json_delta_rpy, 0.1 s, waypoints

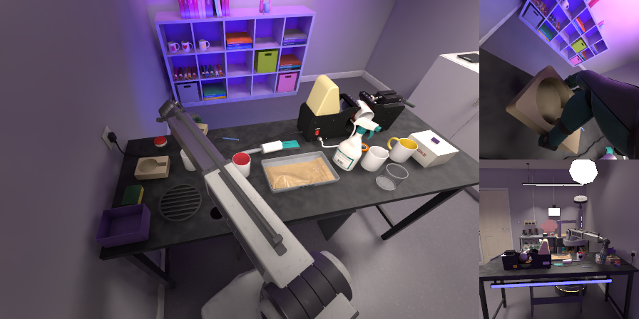R 870 122 80, -9 -19 -98, 89 -46 1, 93, tips 15 -15 119, 22 108 117, 4 107 121, -12 105 120, -28 100 100. Base. Camera 30 147 757, 63 -21 -75, -32 -95 0

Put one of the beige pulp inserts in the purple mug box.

{"arm": {"position": {"x": -1.2, "y": 1.3, "z": -21.3}, "rotation": {"roll": -0.4, "pitch": 0.4, "yaw": -0.5}, "thumb": {"thumb_x": -1.2, "thumb_y": 4.5, "thumb_z": 1.0}, "index": {"index_x": -0.4, "index_y": -6.9, "index_z": 2.9}, "middle": {"middle_x": 0.0, "middle_y": 0.9, "middle_z": -0.9}, "ring": {"ring_x": 0.3, "ring_y": -2.9, "ring_z": 1.0}, "little": {"little_x": 0.0, "little_y": 0.1, "little_z": 0.1}}, "base": {"forward": 0.0, "left": 0.3, "turn_left": 0.0}}
